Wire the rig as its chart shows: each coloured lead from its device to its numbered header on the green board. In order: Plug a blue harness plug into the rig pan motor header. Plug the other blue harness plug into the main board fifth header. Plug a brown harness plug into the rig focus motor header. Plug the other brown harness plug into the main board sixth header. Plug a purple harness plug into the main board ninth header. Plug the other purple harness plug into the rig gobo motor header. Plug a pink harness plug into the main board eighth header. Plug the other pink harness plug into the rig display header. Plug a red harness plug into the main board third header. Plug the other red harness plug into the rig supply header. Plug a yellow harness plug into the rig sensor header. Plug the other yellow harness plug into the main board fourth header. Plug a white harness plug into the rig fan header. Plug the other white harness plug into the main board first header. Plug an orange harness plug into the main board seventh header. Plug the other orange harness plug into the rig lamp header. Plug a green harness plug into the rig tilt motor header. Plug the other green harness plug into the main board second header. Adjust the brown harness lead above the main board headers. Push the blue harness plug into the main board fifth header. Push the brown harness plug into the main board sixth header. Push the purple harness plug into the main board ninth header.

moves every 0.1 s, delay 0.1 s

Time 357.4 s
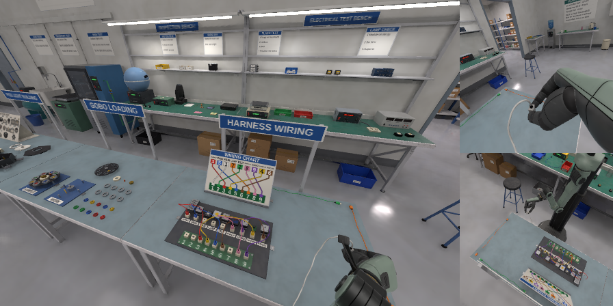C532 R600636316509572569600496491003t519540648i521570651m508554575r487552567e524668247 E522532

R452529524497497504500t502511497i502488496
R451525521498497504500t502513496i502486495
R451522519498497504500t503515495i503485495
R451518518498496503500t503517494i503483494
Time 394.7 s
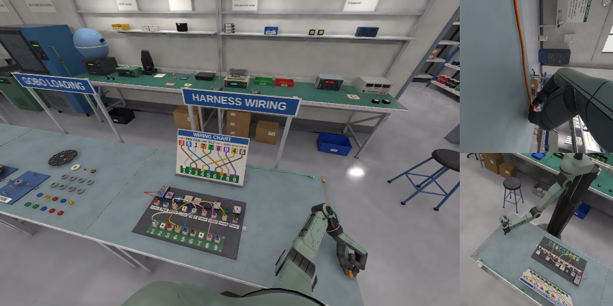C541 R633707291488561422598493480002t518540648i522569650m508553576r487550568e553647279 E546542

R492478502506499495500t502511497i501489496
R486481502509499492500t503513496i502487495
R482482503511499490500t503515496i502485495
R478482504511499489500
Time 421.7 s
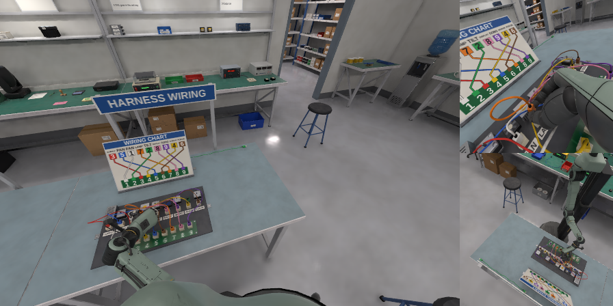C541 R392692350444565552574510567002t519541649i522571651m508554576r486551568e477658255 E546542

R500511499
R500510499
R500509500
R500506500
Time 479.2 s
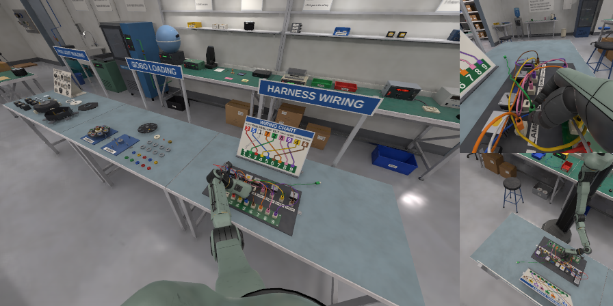C541 R532700395537578551581501441003t517540650i521569651m508554576r486552567e500644298 E546542

hold
hold
hold
R500497500
R500493499
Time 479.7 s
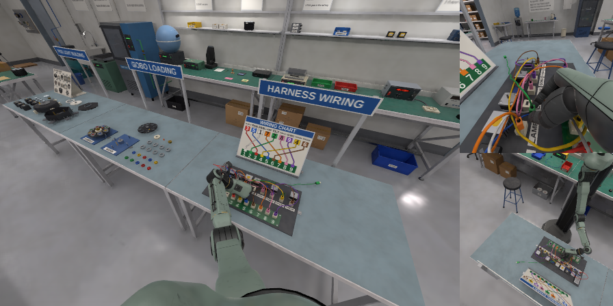C541 R533700395537578550581501441002t517540650i521569651m508554576r486552567e500644298 E546542

R501489499
R503487499
R507486498t504518494i503483494
R510487497t503513496i502487496
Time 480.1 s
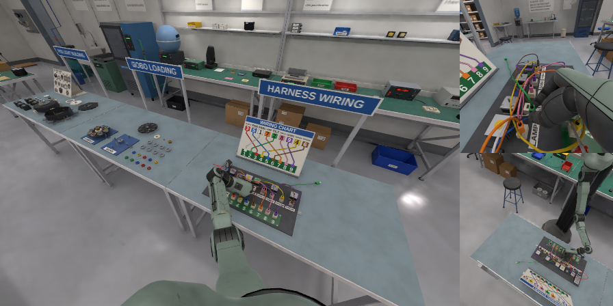C541 R533696395537578550580501441002t517540650i521569651m508554576r486552567e500644297 E546542

R514489497t503512497i502489497
R517491497r500500501
R516494498m500500501
R512497499
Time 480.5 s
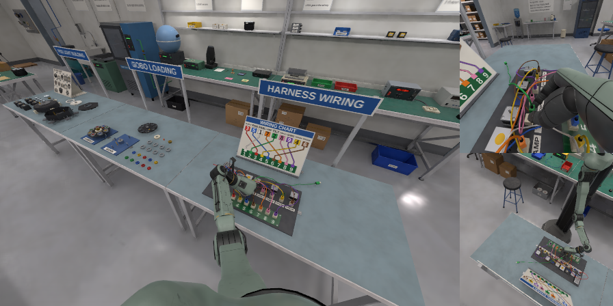C541 R539691394537578550580501441003t517540650i522569652m508554576r486552567e503646295 E546542

R506499500
R502500500
hold
hold
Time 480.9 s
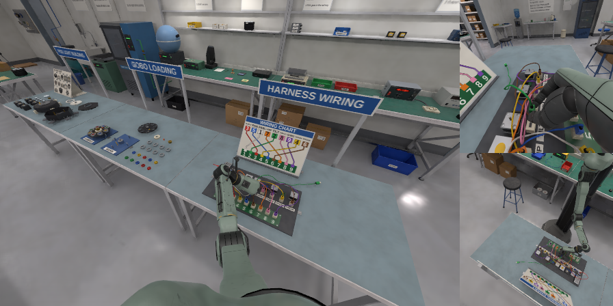C541 R542690393537578550580500440003t517540650i522569652m508554577r486552568e504647295 E546542

R497505503500501500500t503514496i502486495
R494510507499501499500t503515496i502485495
R493512508499501498500m500500499r500500499
R494511507
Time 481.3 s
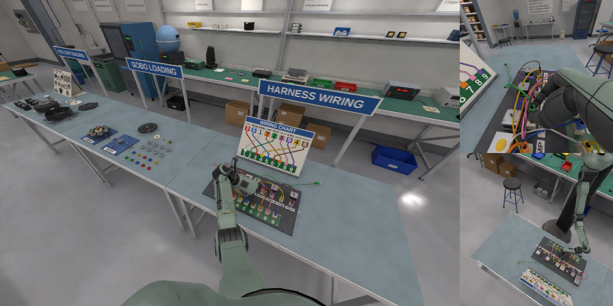C541 R541693395538578549580499439003t517540650i522569651m508554577r486552568e503645297 E546542

R497508503
R500504500t504518495i503483494
R501502500500500500500t503515496i502486495
hold
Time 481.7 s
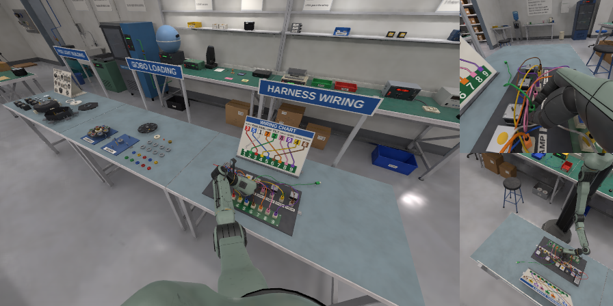C541 R540696396539578549579498439003t517540650i522569651m508554576r486552567e502642300 E546542

hold
hold
R500500499500499501500
R501501499
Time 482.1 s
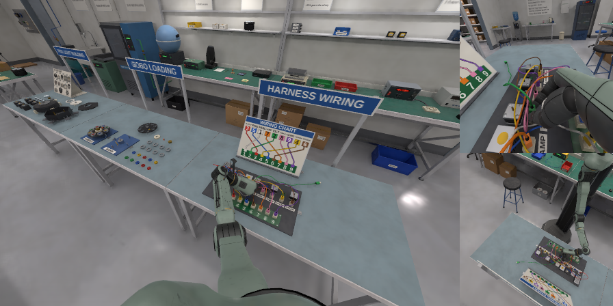C541 R540696397539578549579498439003t517540650i521569651m508554576r486552567e502642300 E546542

R502502499
R502502499
R501502500
R501502500
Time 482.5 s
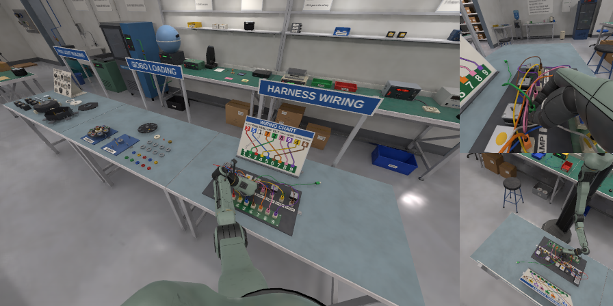C541 R540697396538578549580499440003t517540650i521569651m508554576r486552567e503643300 E546542

R500502500
R500502499
R500503500
R500504500
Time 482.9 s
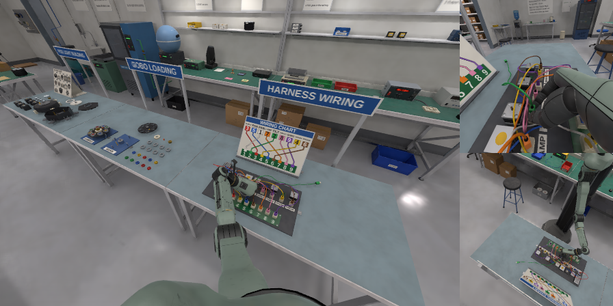C541 R541698396538578549580499440003t517540650i521569651m508554576r486552567e503643300 E546542

Rt503518495i503484495
Rt503520494i503481494
Rt503522493i503479493
Rt504524492i504477491
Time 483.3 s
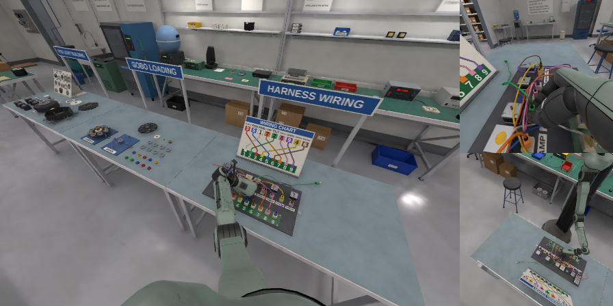C541 R540698397539578549580499440003t518540650i521569651m508554576r486552567e503643300 E546542

Rt504530489i505472488
R501504501t505534487i506469486
R501506501i504469485
R501508500
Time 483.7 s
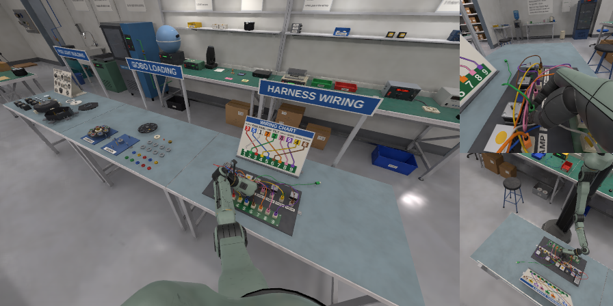C541 R541698397539578549580499440002t517540649i522568651m508554576r486552567e503643300 E546542

R501510500i506469486
R501512501
R501514500
R501512501
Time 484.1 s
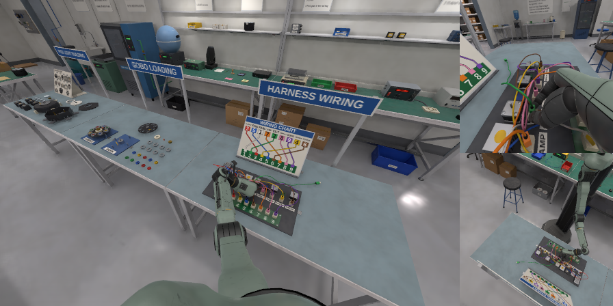C541 R541700397539578550580499440002t517540649i522568651m508554576r486552567e503642302 E546542

hold
R501509500
R501507500
R501504500
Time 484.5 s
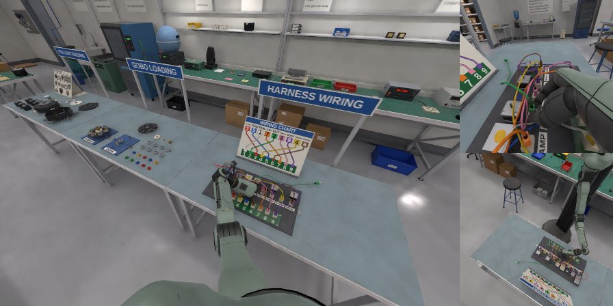C541 R541700397539578550580499440002t517540649i522568651m508554576r486552567e503642302 E546542

R501502500
R501501500
hold
hold
Rt503518495i503483494
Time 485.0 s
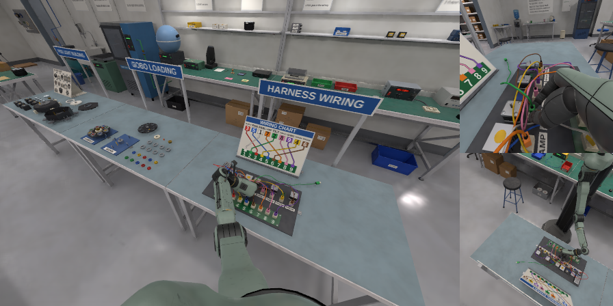C541 R541700397538578549580499440002t517540649i522568651m508554576r486552567e503642300 E546542

Rt500501500i500499500
Rt500499500i500501500
hold
Rt500500499i500500499
Rt500500499i500501500
Rt500496499i499505499m500500501r500500501
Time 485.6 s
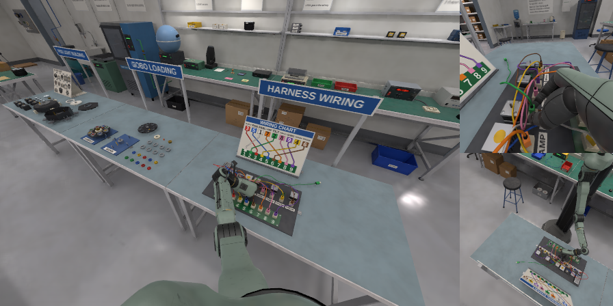C541 R541700396538578549580499440006t517538650i522570651m508554576r486552567e503642300 E546542

Rt502494500i499509499m500500502r500498505
Rm500498508r500499506
Rt502499500i499504500m500499505r500499506
Rt501502500m499499508r500499506
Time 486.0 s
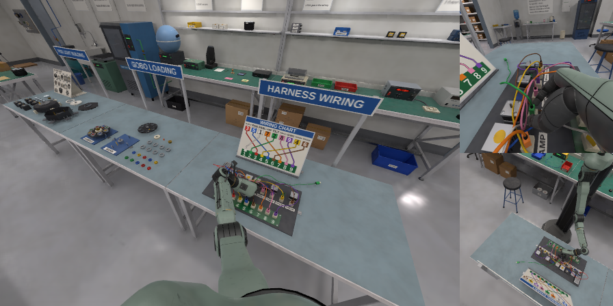C541 R541700396538578549580499440014t518532649i521578650m509553579r486550572e503642301 E546542

Ri500499500m499500506r500498505
Rm500500506r500498504
hold
R498496498i500499500m500500502
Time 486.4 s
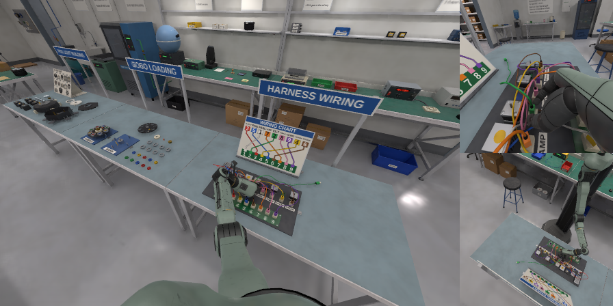C541 R541700396538578549580499440012t519534649i521579650m508552588r486548578e503642301 E546542

R496489494r500500501
R492478489
R489466485
R492460486500498500500
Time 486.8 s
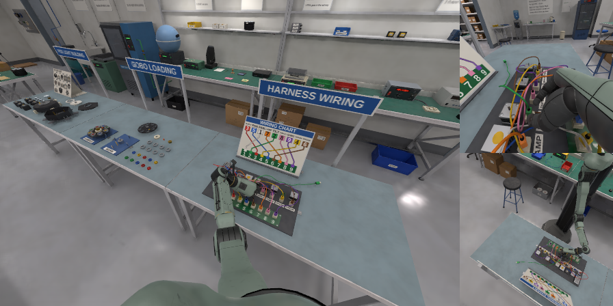C541 R538695394538578549580499440012t519534649i521578650m508552589r486548580e502645297 E546542

R500461489499494502500
R510466492497490503500
R524478497494482503500
R535488501491476502500
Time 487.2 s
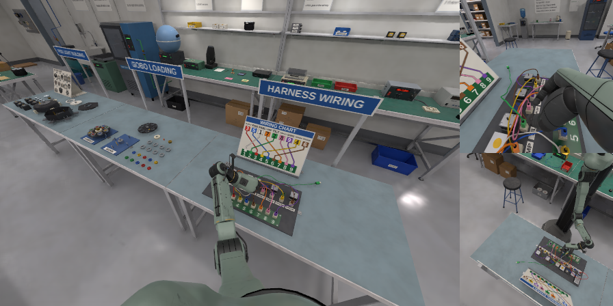C541 R538678389531580551585500447012t519534649i521578650m508552589r486548580e504651289 E546542

R538494502489474500500
R535495502489475498500
R527497502492480497500
R518498502495486497500
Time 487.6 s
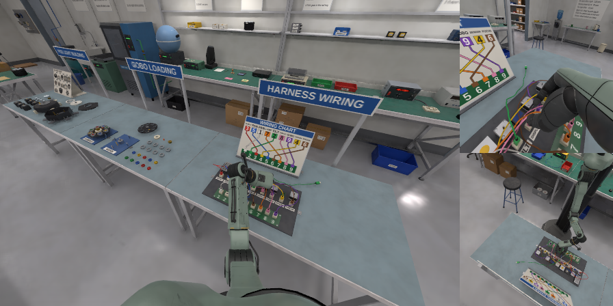C541 R552675389512589545598496483012t519534649i521578650m508552589r486548580e512654283 E546542

R509499501497493498500
hold
hold
hold
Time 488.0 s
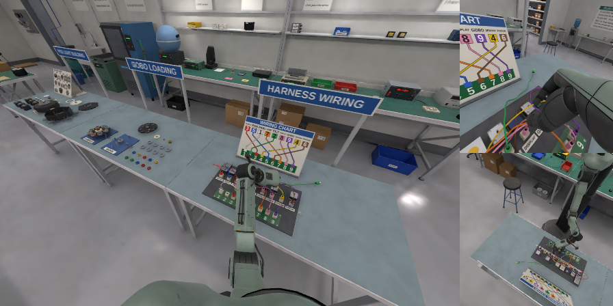C541 R557674389508591541600493496012t519534649i521578650m508552589r486548580e515655282 E546542

B502500500
B513500500
R501501500 B527500500
B539500500
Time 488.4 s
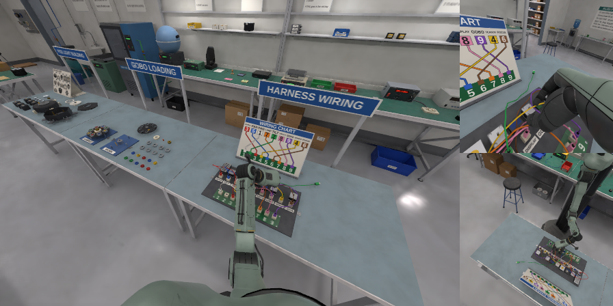C541 R557674390509590542600492496012t519534649i521578650m508552589r486548580e515655282 E546542

B544500500
B542500500
B533500500
B520500501
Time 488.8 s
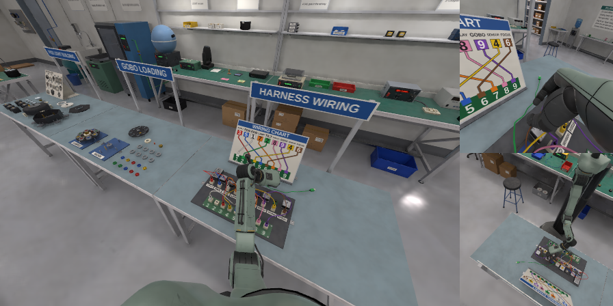C542 R556675389508591541600493496012t519534649i521578650m508552589r486548580e513655279 E546542

hold
hold
hold
hold
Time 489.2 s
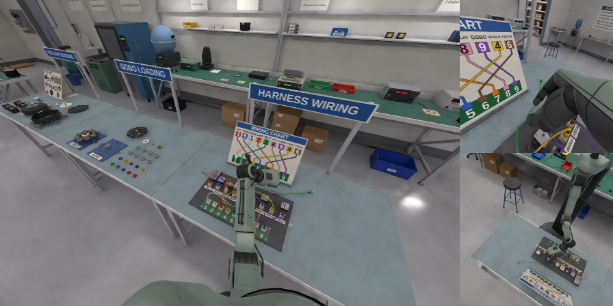C541 R557674389509591542600493496012t519534649i521578650m508552589r486548580e515655282 E546542

hold
hold
hold
hold
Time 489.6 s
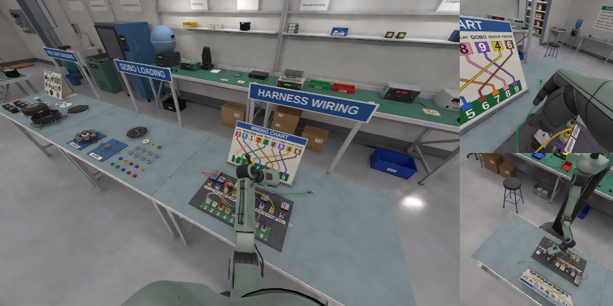C541 R557675389509591542600493496012t519534649i521578650m508552589r486548580e515655282 E546542

R509499501497493498500
R519499502493485496500
R527499502491480493500
R532499502490476491500
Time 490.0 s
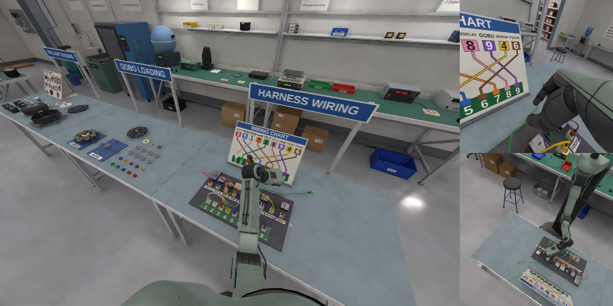C541 R562674390507593536599489511012t519534649i521578650m508552589r486548580e517655281 E546542

R533499502489474489500
R533498502489474487500
R533499502489474485500
R533500502490474484500
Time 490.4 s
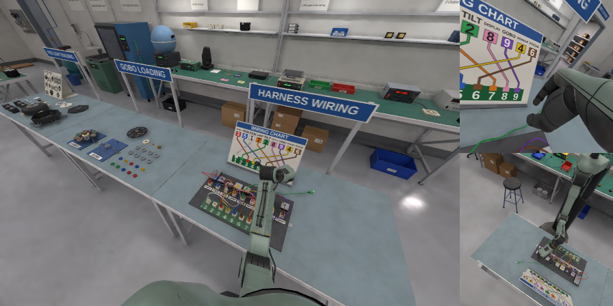C541 R577674390512597523583478551012t519534649i521578650m508552589r486548580e524655280 E546542

R532500502490475483500
R532500501491477482500
R531500501492477481500
R530502501492478480500
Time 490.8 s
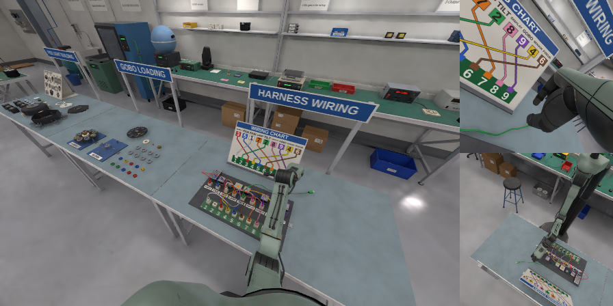C541 R592674390531594515551470580012t519534649i521578650m508552589r486548580e530654279 E546542

R530504501491480480500
R530507501491481480500
R531513501491482481500
R531518500490482481500
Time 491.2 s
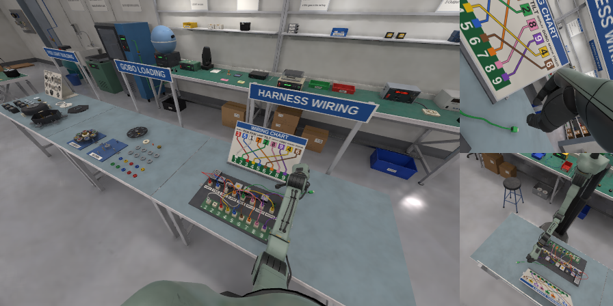C541 R606676391553583515515473595012t519534649i521578650m508552589r486548580e535654279 E546542

R530525500489483481500
R530534501489484481500
R524536500491487485500
R512532499
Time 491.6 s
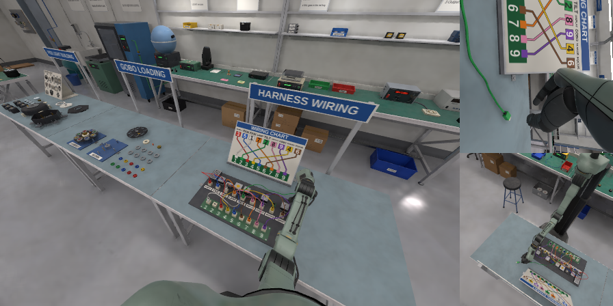C541 R620688391571568517486490598012t519534649i521578650m508552589r486548580e540652280 E546542

R503522500499498498500
R499510500
hold
hold
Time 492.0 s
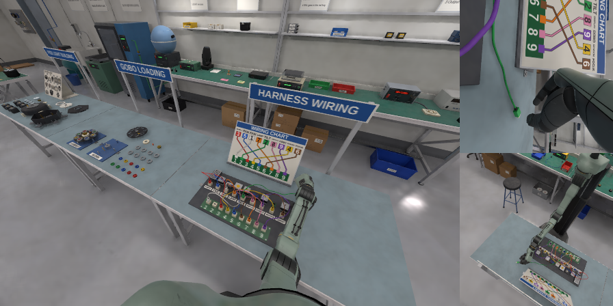C541 R622695391573566518482493598012t519534649i521578650m508552589r486548580e542651280 E546542

hold
hold
hold
R500500501
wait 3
R507507502500501500500
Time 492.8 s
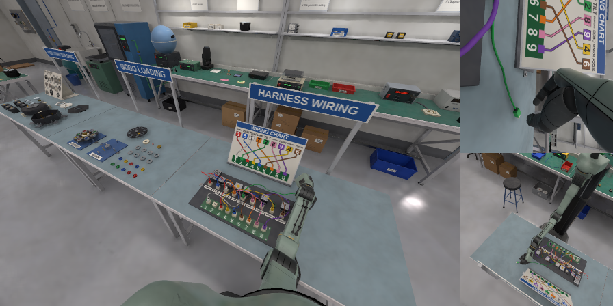C541 R622695391573566518482493598012t519534649i521578650m508552589r486548580e542651280 E546542

R514516504499502499500
R515521504498502499500
R511521503499502499500
R506517501
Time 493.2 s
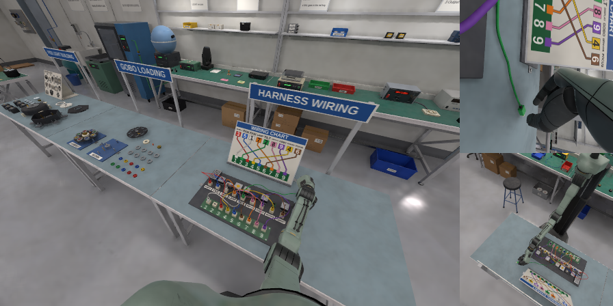C541 R627701392574566515484495599012t519534649i521578650m508552589r486548580e545647284 E546542

R501513499
R500507499
hold
hold
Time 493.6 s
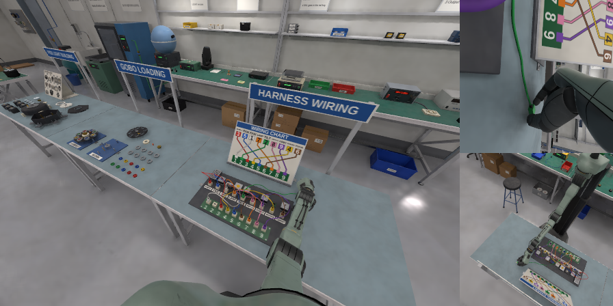C541 R629707393575565515485495599012t519534649i521578650m508552589r486548580e547645286 E546542

Rt501503500i500497500
Rt501506500i500494500
Rt501506500i500494500
Rt502507500i501494500
Rt502507500i501493500
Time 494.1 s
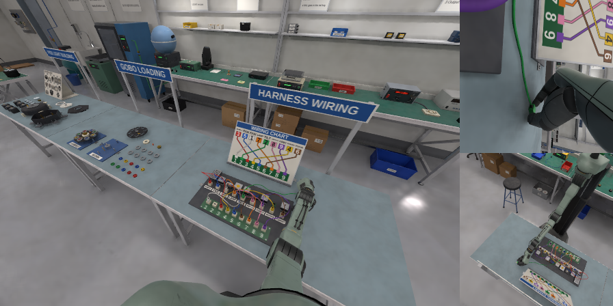C541 R629707393574565515485495599006t518538649i521573651m508552589r486548580e547645286 E546542

Rt501503499i500496499
Rt502508497i501492497m500500499r500500499
Rt502514495i502487495m500500496r500500496
Rt503517494i503483494
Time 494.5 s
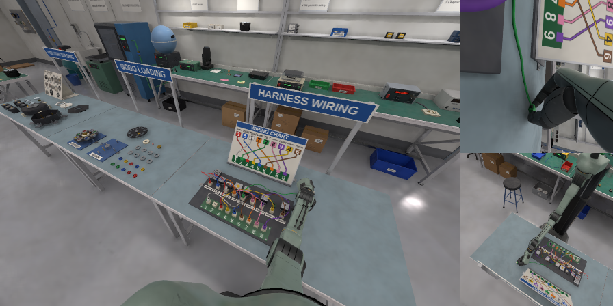C541 R629707393574565515485495599003t518540649i521571651m508552589r486548580e547645286 E546542

R500501500499500500500t502516495m500500496r500500496
Rm500500496r500500497
Rm500500496r500500497
Rm500500496r500501497
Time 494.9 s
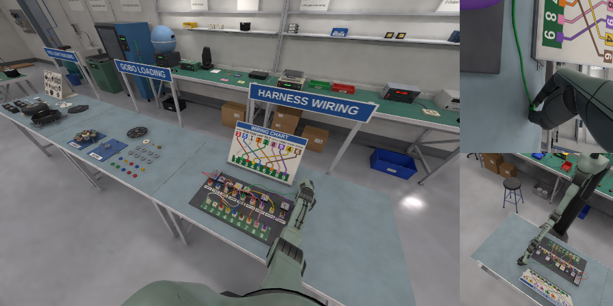C541 R629707393575565514485495599001t518542648i521571651m508553584r487548574e547645287 E546542

Rm500500496r500501497
hold
Rm500500497r500501497
hold
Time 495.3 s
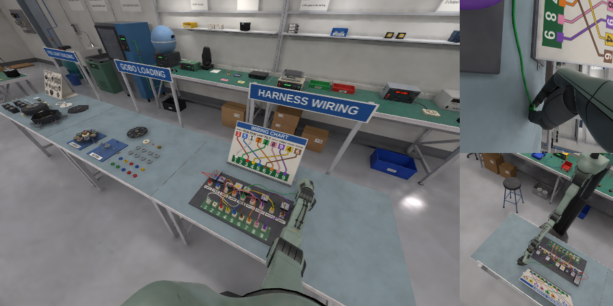C541 R629707393575565515485495599001t518542648i521571651m508553579r486549571e547645287 E546542

Rm500501497r500501498
hold
Rr500502499
hold
R500499499
R499489499
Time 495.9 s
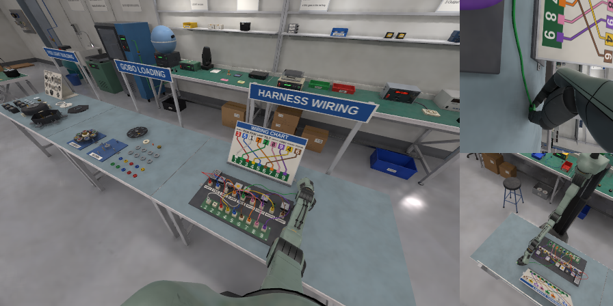C541 R629707393574565514485495599002t518542648i521571651m508554576r486552568e547645287 E546542

R496477500502501501500t502513496i502485495
R484469500506503504500t502511497i502487496
R473470498508506507500t502510497i502488496
R465469498510508510500t502512496i502486495
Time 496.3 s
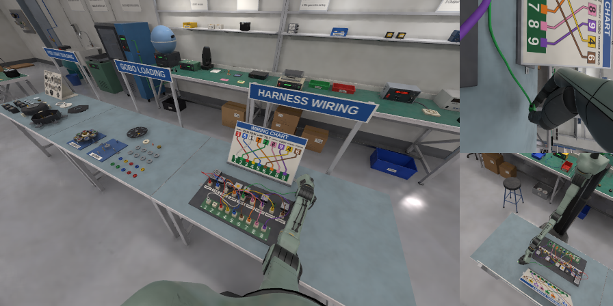C541 R623697392572568516488489599002t518541649i521571651m508554576r486552568e543649283 E546542

R458468498513509513500t502514496i502485495
R453468498514510515500t503516495i503484494
R449470497513511517500
R446473497513512519500
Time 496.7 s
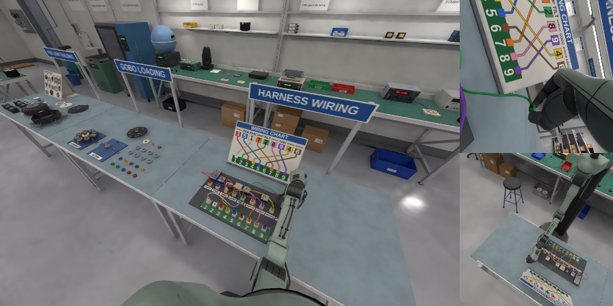C541 R604684391559578521506470595002t518541648i522570650m508554576r486552568e533656275 E546542

R445477497513513521500
R444482498512514522500
R443489498511515522500
R443494497509515522500
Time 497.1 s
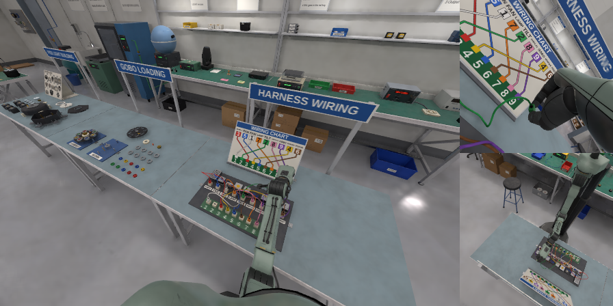C541 R575675390535589529540458582002t518541648i522570650m508554576r486552568e522660269 E546542

R443497497508516522500
R443499497508516522500
R443500497508517522500
R443501497508518521500
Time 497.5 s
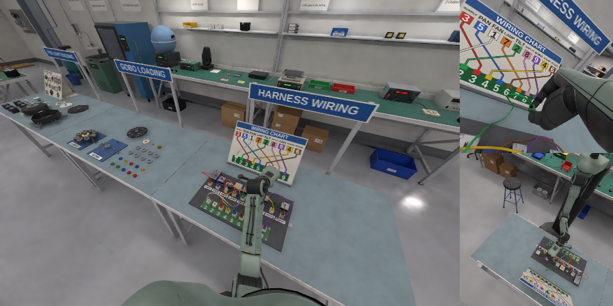C541 R553674389515593534567465566002t518541648i522570650m508554576r486552568e517661267 E546542

R442501497508518519500
R441501497508518518500
R441501497508519517500
R441501497508520516500
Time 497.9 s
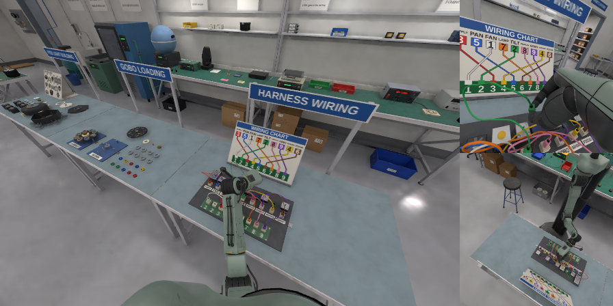C541 R527674388499589545590481539002t518541648i522570650m508554576r486552568e510661266 E546542

R440501497508520515500
R439501497508520513500
R439501496508521511500
R438501497509522509500
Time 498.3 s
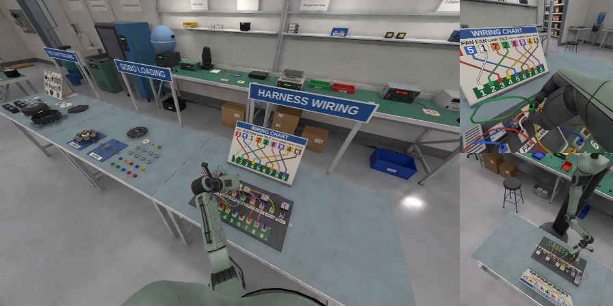C541 R500674387498582558600497508002t518541648i522570650m508554576r486552568e500659271 E546542

R441501498508521505500
R445501498507519502500
R453501498505516500500t504516496i502485495
R467500498503512499500
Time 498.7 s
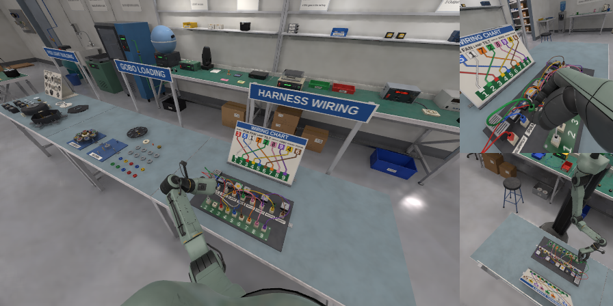C541 R477675386512574566597504477002t518541648i522570650m508554576r486552568e485652279 E546542

R480499499502507499500
R492499500t504515496i502486495
R498499500499500500500t503510497i501490497
Rt503507498i501492498
